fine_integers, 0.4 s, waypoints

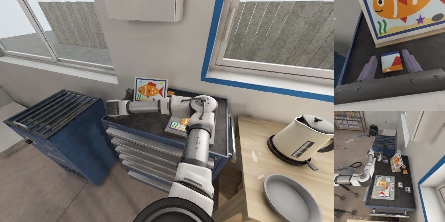R 801 277 994, 80 -3 -60, -4 -100 -1, 61. Base. Camera 253 11 1467, 74 9 -66, 13 -99 0
80116,27681,99428,28030,-628,13923,6083,0,0,0

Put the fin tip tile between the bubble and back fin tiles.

80183,27673,98252,28035,-619,13939,2083,2,-1,0
